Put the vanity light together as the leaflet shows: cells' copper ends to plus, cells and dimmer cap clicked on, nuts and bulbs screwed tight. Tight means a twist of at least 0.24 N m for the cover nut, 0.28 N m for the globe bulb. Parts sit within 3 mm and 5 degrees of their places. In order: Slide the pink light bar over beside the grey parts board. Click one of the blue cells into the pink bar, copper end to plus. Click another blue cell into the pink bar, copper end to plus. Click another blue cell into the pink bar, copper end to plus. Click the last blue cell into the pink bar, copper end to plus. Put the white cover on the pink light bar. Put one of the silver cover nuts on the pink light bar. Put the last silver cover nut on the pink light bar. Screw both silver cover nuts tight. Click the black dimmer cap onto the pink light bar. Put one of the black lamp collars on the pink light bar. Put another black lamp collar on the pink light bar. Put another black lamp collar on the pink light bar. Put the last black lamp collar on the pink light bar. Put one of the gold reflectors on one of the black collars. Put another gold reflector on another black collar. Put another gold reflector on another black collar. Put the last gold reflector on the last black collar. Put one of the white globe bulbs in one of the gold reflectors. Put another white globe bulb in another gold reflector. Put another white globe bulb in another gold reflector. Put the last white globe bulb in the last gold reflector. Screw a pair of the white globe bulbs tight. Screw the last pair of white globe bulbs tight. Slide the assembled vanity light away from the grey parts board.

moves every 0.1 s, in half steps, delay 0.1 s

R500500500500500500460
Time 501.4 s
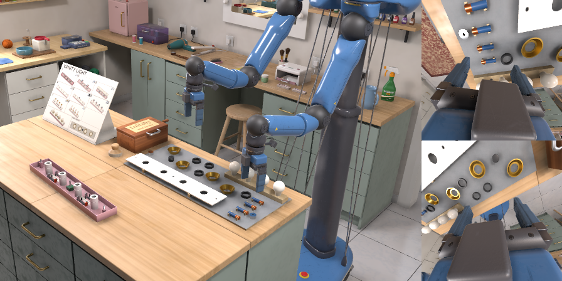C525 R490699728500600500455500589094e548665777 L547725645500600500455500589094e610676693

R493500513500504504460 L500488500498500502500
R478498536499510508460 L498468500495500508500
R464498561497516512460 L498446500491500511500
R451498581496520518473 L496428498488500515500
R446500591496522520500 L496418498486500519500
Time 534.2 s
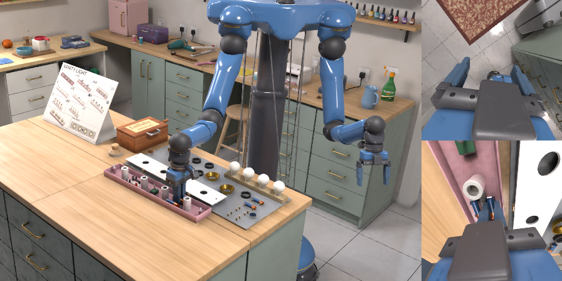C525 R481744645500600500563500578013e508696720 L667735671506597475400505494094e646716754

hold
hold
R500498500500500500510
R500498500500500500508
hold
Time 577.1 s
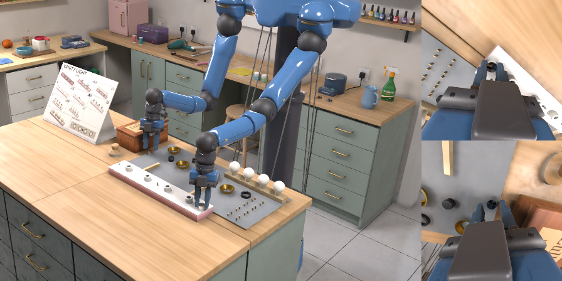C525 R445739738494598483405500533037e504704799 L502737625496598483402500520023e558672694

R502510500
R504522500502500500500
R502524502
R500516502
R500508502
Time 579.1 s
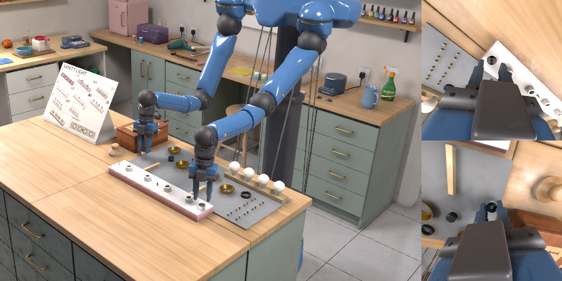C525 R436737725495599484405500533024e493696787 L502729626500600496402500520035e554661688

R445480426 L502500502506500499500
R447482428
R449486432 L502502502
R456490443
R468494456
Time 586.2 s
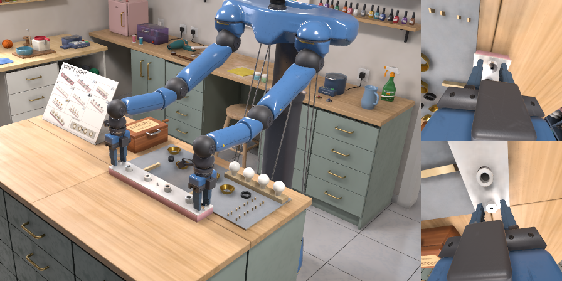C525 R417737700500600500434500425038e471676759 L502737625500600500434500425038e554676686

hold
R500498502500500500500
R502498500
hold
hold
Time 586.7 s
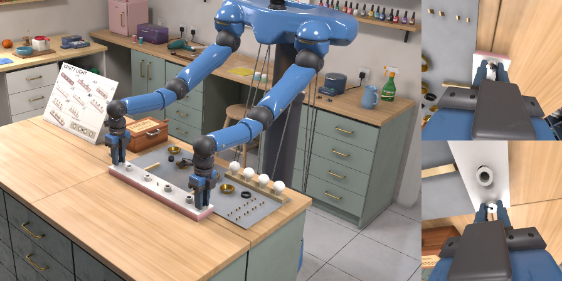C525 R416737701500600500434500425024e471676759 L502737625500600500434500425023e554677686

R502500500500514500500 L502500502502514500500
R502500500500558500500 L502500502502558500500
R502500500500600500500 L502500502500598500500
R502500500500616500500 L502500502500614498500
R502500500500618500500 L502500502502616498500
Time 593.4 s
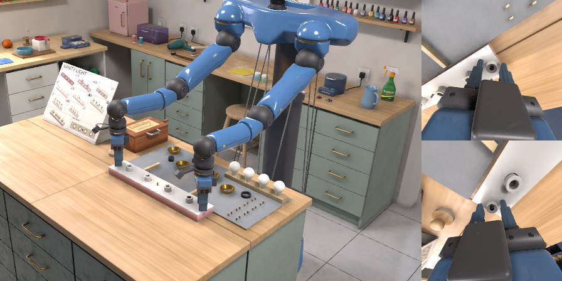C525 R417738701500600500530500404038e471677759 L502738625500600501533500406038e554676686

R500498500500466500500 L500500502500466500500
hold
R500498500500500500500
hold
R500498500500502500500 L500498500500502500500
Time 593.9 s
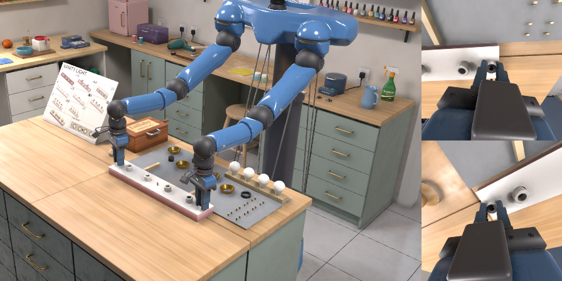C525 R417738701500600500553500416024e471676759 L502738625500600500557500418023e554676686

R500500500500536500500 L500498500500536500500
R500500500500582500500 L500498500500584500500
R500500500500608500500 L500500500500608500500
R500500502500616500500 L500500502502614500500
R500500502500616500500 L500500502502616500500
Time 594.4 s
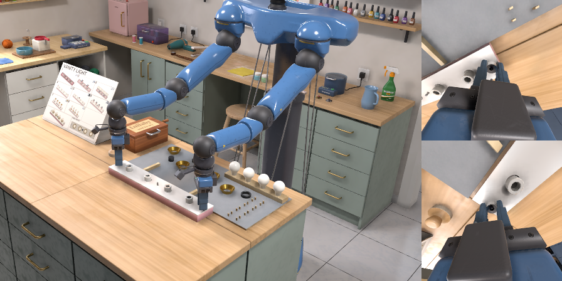C525 R417738701500600500493500400024e471677759 L502738625500600500497500400023e554676686

R500500500502616500500 L500500502502618500500
R500500500502616500500 L500500502502616500500
R500500500500616500500 L500500502502616500500
R500500502500616500500 L500500504502616498500
R500500502502616500500 L500500504502616498500
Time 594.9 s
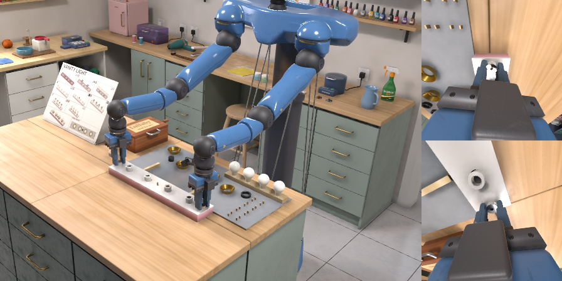C525 R417738700500600500408500461024e471677759 L502738625500600500409499458023e554676686

R500500502502618500500 L500500504502618498500
R500500500500618500500 L502500504502616498500
R500500500500616500500 L502500504502616500500
R500500502500616500500 L502500504500616498500
R500500502500616500500 L502500504500616498500
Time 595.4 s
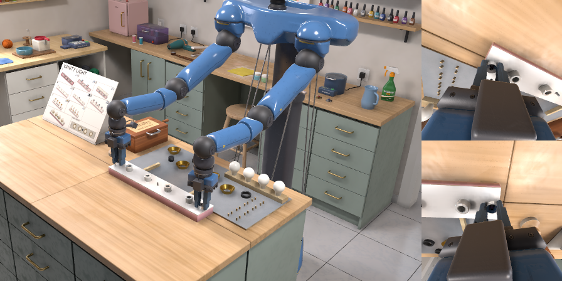C525 R417738700500600500424500565024e471676759 L502738625499600500422500562023e554676686

R500500502500616500500 L502500504502618498500
R500500502502616500500 L502500502502618498500
R500500502502618500500 L502500502502616498500
R500500502502618502500 L502500502502616500500
R500500502502616500500 L502500502502616500500
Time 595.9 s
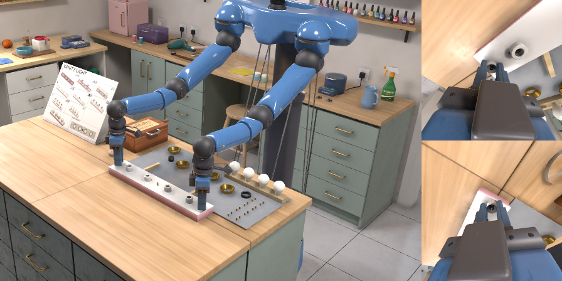C525 R417738701501600500525500597024e471677759 L502738625500600500521500598023e554676686

R502500500500616500500 L504500502500616500500
R500500500502616500500 L502500500500616500500
R500500502502616500500 L502500500500616498500
R500500502500616500500 L502500500500616498500
R500500500500616500500 L502500500500616498500
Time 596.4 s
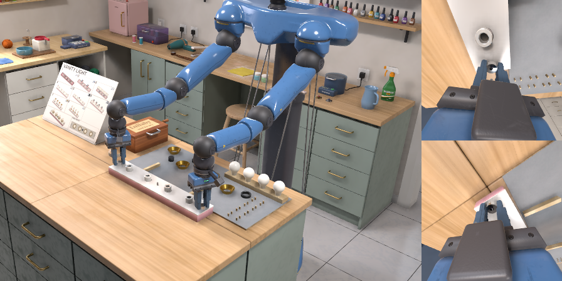C525 R417738701500600500598500522024e471676759 L502738625500600500597500525023e554676686

R500500500502616500500 L502500500500616498500
R500500500502582500500 L502500500500582500500
R500500500500534500500 L500500500500534500500
hold
hold
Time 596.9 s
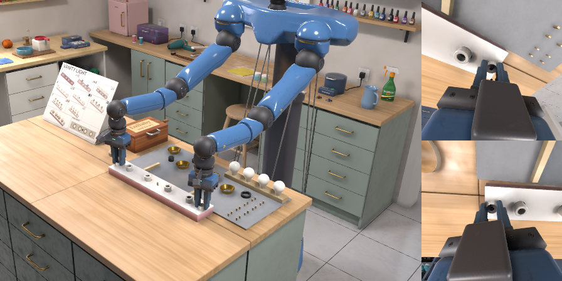C525 R417738701501600500588499453024e471676759 L502738625500600500590500456023e554677686

R500500500500500500514 L500500500500500498515
hold
hold
hold
hold
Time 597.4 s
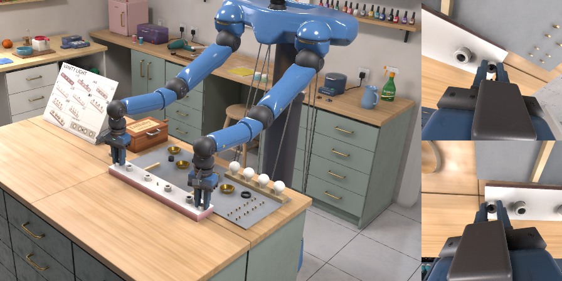C525 R417738701501600500588499453036e471676759 L502738625500600500590500456033e554676686

hold
R502498502500484500500 L500498500500484500500
R502498502500440500500 L502498500500440500500
R500498500500402500500 L502498500500402500500
R500498498498386500500 L500500502498388500500
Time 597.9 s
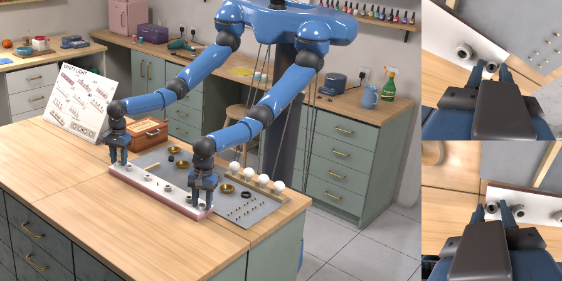C525 R417738701501600500598499482038e471676759 L502738625500600500599500486038e554675686

R500500500498384500500 L500500500498384500500
R500500502500384500500 L500500500500384500500
R500498500500384500500 L500498500500384500500
R500498500500384500500 L500498502498384500500
R502500500500384500500 L502500502498384500500
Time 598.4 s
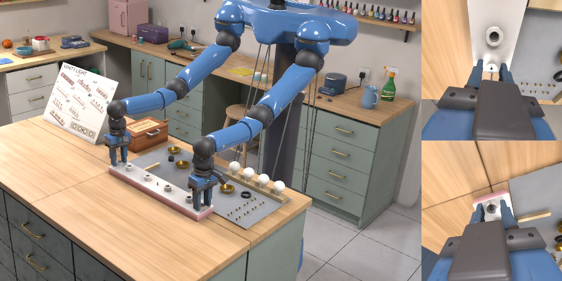C525 R417738701500600500560500580038e471676759 L502738625500600500558500582038e554676686

R502500500500384500500 L502500500500384500500
R500500502498384500500 L500498500500384500500
R500498502500384498500 L500498500498382500500
R500500502500384500500 L500500502498384500500
R500498500500384500500 L500500502500384500500
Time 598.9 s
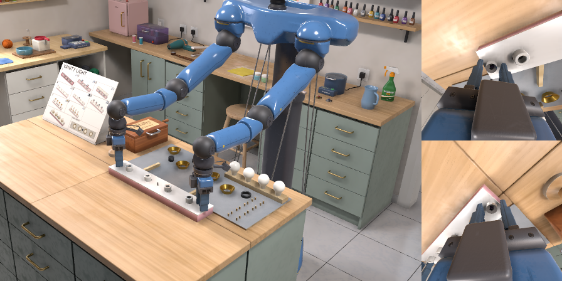C525 R417738701500600500456500590038e471677759 L502738625500600500453500588038e554676686

R502500500500384500500 L500498500500384502500
R500498498500382500500 L502498498500384502500
R500500500500384500500 L502500500500384500500
R500498500500384500500 L500498500500382500500
R502500502500384500500 L500498502500384500500
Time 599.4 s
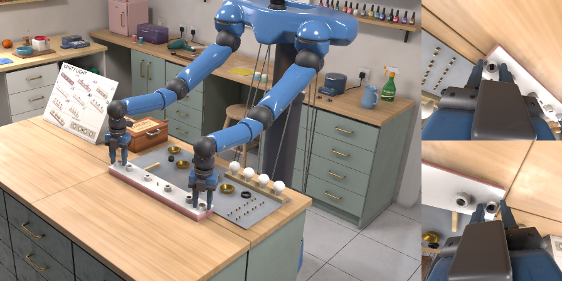C525 R417738700500600500400500501038e471677759 L502738625500600500400500497038e554676686

R500498502500384500500 L500500502500384500500
R500500500500384498500 L500500500498384500500
R500500500500384498500 L500498500498384500500
R500498500498384500500 L500500500500384500500
R502498502498384500500 L500500500500384500500
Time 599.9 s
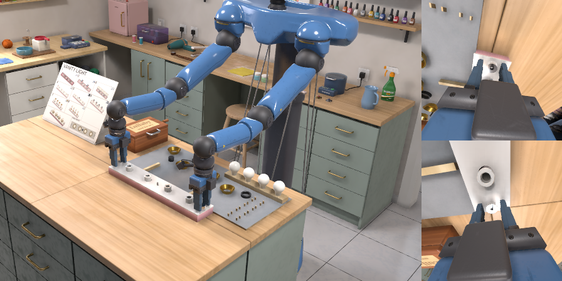C525 R417738701501600500455500411038e471676759 L502738625500600500458500409038e554676686

R502500502500384500500 L502498500500384500500
R500500500500384500500 L502498502498384500500
R500498498500398500462 L500500500498398500462
R500498500500442500500 L500500500500442500500
R500500500500482500500 L500498500500482500500
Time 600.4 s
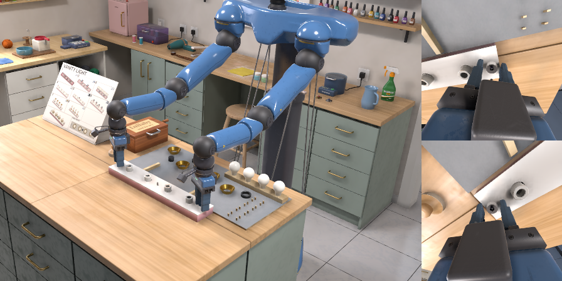C525 R417738700500600500551500414037e471676759 L502738625500600500554500416038e554676686

hold
hold
hold
R500500500498514500500 L500500502500514500500
R500500500500558500500 L500500502500558500500
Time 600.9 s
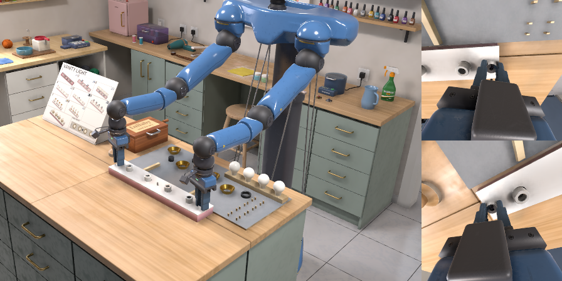C525 R417738701500600500552500415024e471676759 L502738625500600500555500417023e554676686

R500500500500598500500 L500500502500600500500
R500500500500614502500 L500500502502614500500
R500500500500618502500 L500500502502616500500
R500500500500616500500 L500500502500618500500
R500500500500616500500 L500500502502618500500
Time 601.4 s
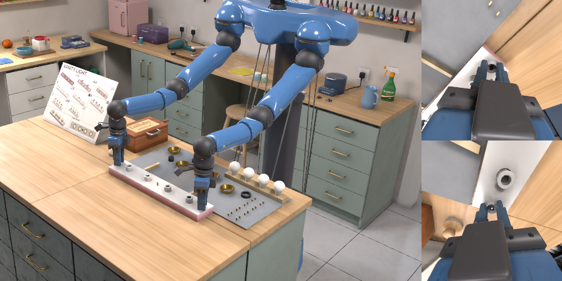C525 R417738700500600500461500408024e471676759 L502738625500600500465500406023e554676686

R500500502500616500500 L500500502502616500500
R500500502500616500500 L500500502502616500500
R500500502502616500500 L500500502502616498500
R500500500502618500500 L502500502500616498500
R500500500500616500500 L502500502500616500500
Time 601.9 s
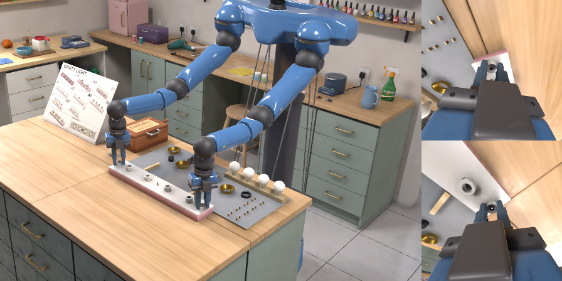C525 R417738700500600500400500493024e471676759 L502738625500600500401500490023e554676686

R500500502500616500500 L502500502502616498500
R500500502500616500500 L502500502502616498500
R500500502500616500500 L502500502500618500500
R500500502502616500500 L502500502500616500500
R500500502502618500500 L502500502500616498500
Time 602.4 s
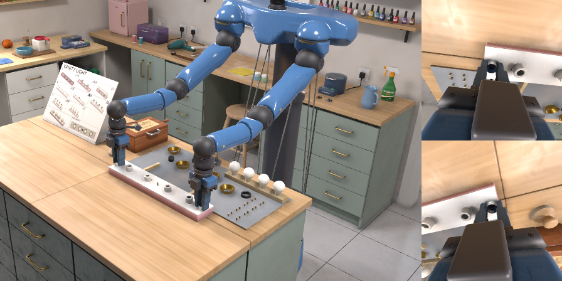C525 R417738700500600500449500586024e471676759 L502738625499600500447500585023e554676686

R500500502502618500500 L502500502500616498500
R500500502502616500500 L502500502500616498500
R500500502502616502500 L502500502502618498500
R500500500502616502500 L502500502502618498500
R500500500502616500500 L502500502500616500500
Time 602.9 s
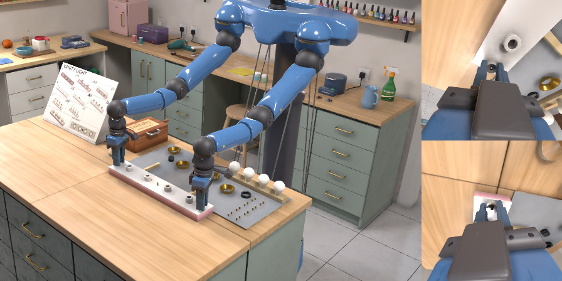C525 R417738701500600500555500584024e471677759 L502738625500600500552500585023e554676686

R502500500500616500500 L502500500500616500500
R500500500500618500500 L502500500502616498500
R500500500500618500500 L502500500500616498500
R500500500500616500500 L502500500500616500500
R500500500500602500500 L502500500500602500500
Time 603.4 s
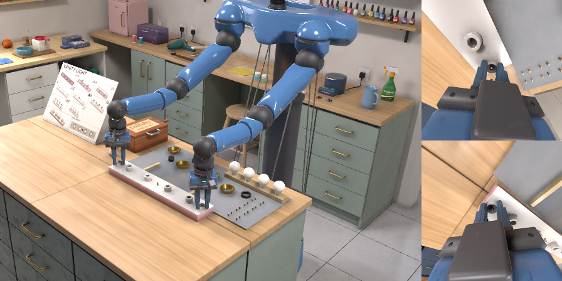C525 R417738701500600500599500488024e471677759 L502738625500600500600500492023e554676686

R500500500500558500500 L500500500500558500500
L500500502500518498500
R500500500500502500500
hold
L500500500500500500500
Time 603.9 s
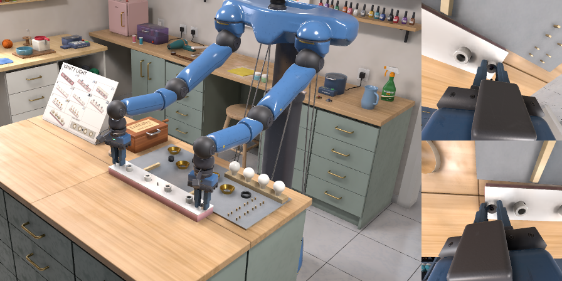C525 R417738701500600500588500453024e471677759 L502738625500600500590500457023e554676686

hold
hold
R500500500500500500514 L500500500500500500515
hold
hold
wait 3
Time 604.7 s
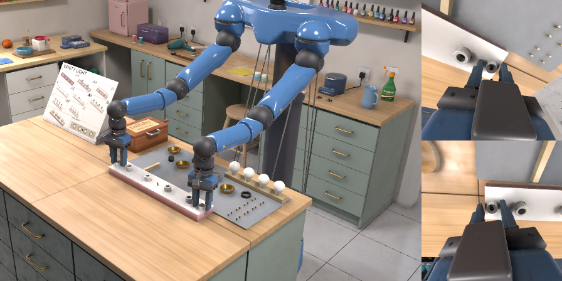C525 R417738700500600500588500453038e471677759 L502738625500600500590500457038e554676686

R502498502500486500500 L502498502500486500500
R502498502500440500500 L502498502500442500500
R500500500500400500500 L500500500500402500500
R500500500500386500500 L500500500500386500500
R500500500500384500500 L500500500500382500500
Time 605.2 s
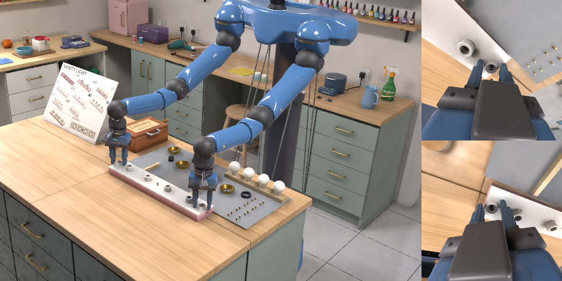C525 R417738701500600500600500504038e471677759 L502738625500600500600500507038e554676686

R500500500500384500500 L500500500500384500500
R500498500500384500500 L500498500500384500500
R502498500500384500500 L502498500498384500500
R502498500500384498500 L502498500498384500500
R500500502500384498500 L500500502500384500500
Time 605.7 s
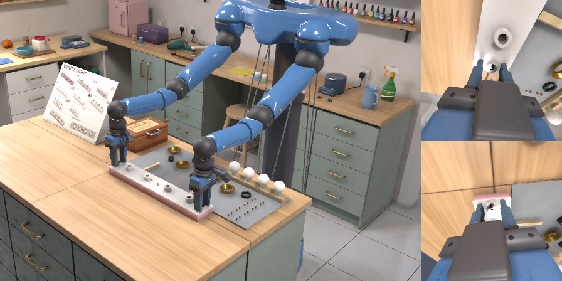C525 R417738700500600500541500591038e471676759 L502738625500600500538500592038e554677686

R500498502498384500500 L500500502500384500500
R500500502498384500500 L500498500500384500500
R500500500500384500500 L500498500500384500500
R500500500500384500500 L500498500500382500500
R502498500500384500500 L502500500500384500500
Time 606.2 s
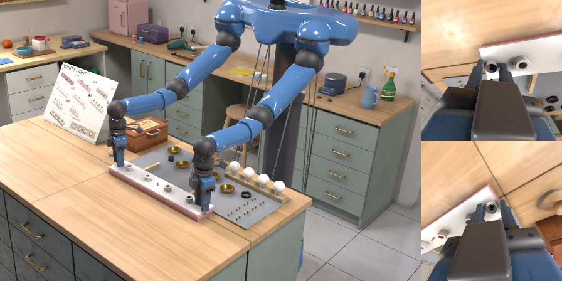C525 R417738701500600500437500578038e471677759 L502738625500600500435500576038e554676686

R500498500500384500500 L502500500498384500500
R500500500500384500500 L500500502498384500500
R500498500500384500500 L500500502500384500500
R500498500500384500500 L500498500500384500500
R502500500500384500500 L500498500500384500500
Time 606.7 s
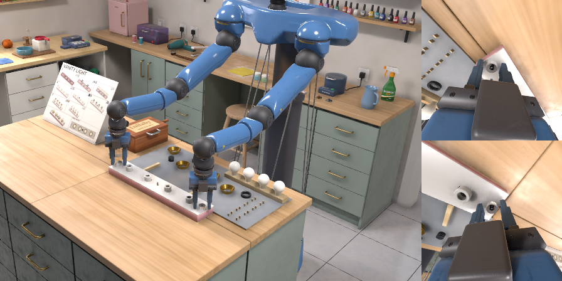C525 R417738701500600500402500479038e471676759 L502738625500600500403500475038e554676686

R502500500500382500500 L500498500498382500500
R500500502500384500500 L502500500498384500500
R500498502500384500500 L500500500498384502500
R500498500500384500500 L500500500500384502500
R500498500498384498500 L500498500500384500500
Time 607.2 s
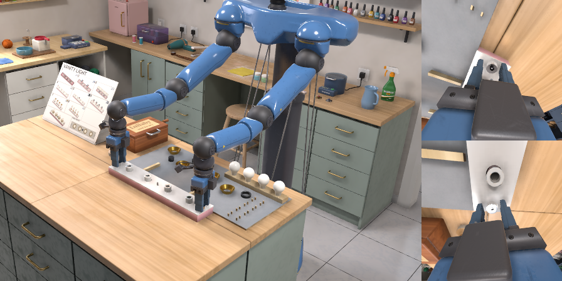C525 R417738701500600500475500403038e471677759 L502738625500600500479500402038e554676686

R500500500500384498500 L500498500500384500500
R500500500500398500462 L500500502500398500462
R502500500498442500500 L502500502500442500500
R502500502500482500500
hold
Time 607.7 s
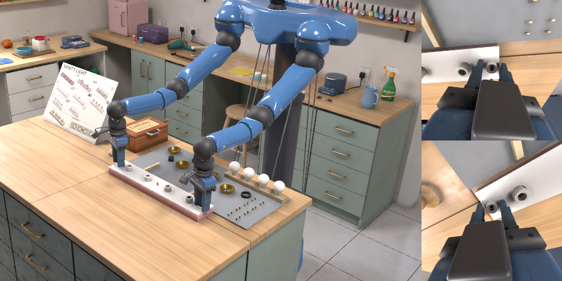C525 R417738701501600500553500415036e471676759 L502738625500600500556501417038e554676686

L500500500500500500500
R500498500
R500498500500514500500 L500500500500514500500
R500498500500558500500 L500500500500558500500
R500498500500600500500 L500500500500598500500
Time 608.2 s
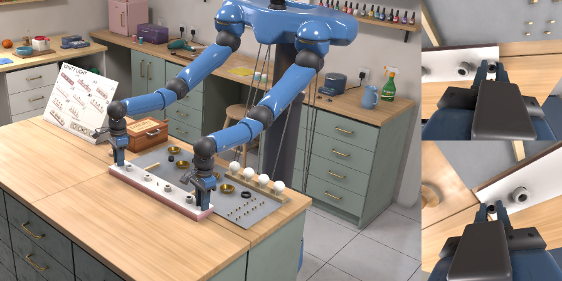C525 R417738701500600500544500410024e471676759 L502738625500600500548500412023e554676686

R500498500500614502500 L500500500500614500500
R500498500500616502500 L500500502500618500500
R500498500500616500500 L500500502500616500500
R500498502500616500500 L500500502502616500500
R500498502500616500500 L500500502502616500500
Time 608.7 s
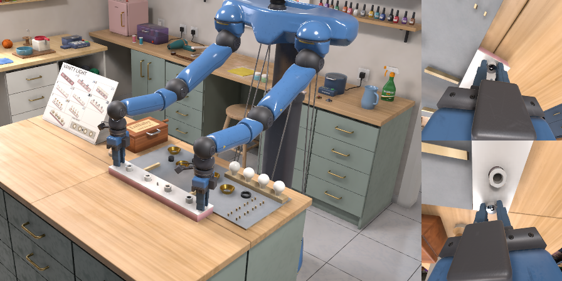C525 R417738700500600500442500419024e471677759 L502738625500600500445500416023e554676686

R500498502500616500500 L500500502500616500500
R500498502502618500500 L500500502500618498500
R500498502502618500500 L500500504500618498500
R500498502500616500500 L502500504502616500500
R500498502500616500500 L502500504502616498500
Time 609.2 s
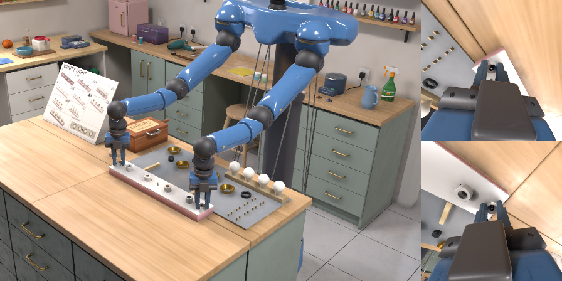C525 R417738700500600500401500516024e471677759 L502738625500600500401500512023e554676686

R502498502500616500500 L502500504500616498500
R502498502500616500500 L502500504500616500500
R502498502502616500500 L502500502500616498500
R502498502502616500500 L502500502500616498500
R502498502502616500500 L502500502500616500500
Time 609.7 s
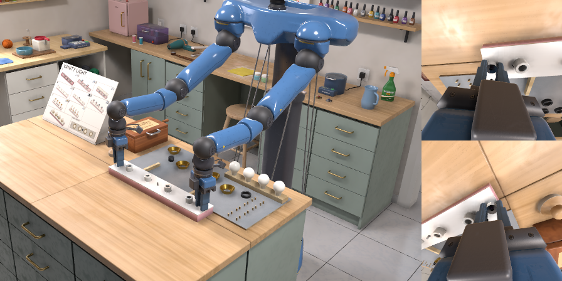C525 R416739700500600500470500595024e471677759 L502738625500600500466500594023e554676686

R502498502502616500500 L502500502502618500500
R502498502502616500500 L502500502502616498500
R502498500502618500500 L502500502500616500500
R502498500502618500500 L502500500500616500500
R502498500500616500500 L502500500500616498500
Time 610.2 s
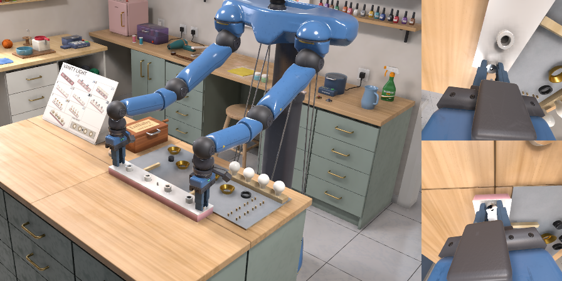C525 R417739701500600500572500569024e471676759 L502738625500600500569500572023e554676686

R502498500500616500500 L502500500500616500500
R500498500500616500500 L502500500502618500500
R500498500500616500500 L502500500502618498500
R500498500500602500500 L502500500500602500500
R500498500500558500500 L500500500500556500500
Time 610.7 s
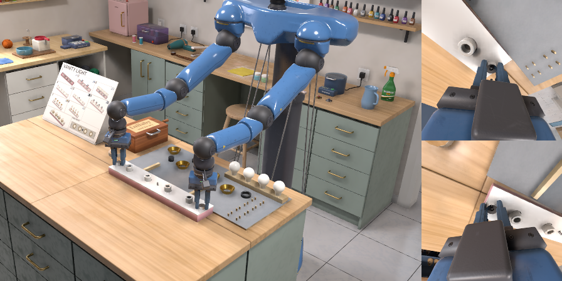C525 R417739701500600500595500468024e471677759 L502738625500600500596500471023e554676686

L500500500500518500500
R500498500500502500500
hold
R500498500500500500514 L500500500500498500515
hold
